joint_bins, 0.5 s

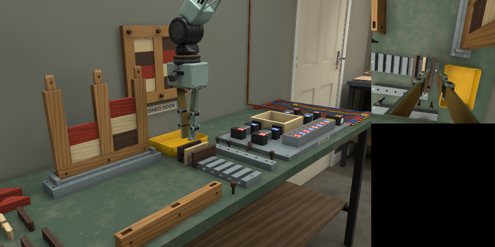R joints -7 44 98 0 38 97, 832 100 84, 0 0 -100, 100 0 0, 23. Torso joints 135. Base. Camera 87 803 412, 71 -65 -28, -69 -73 -3

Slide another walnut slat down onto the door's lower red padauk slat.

127 133 132 126 118 132 33 128 128 128 128
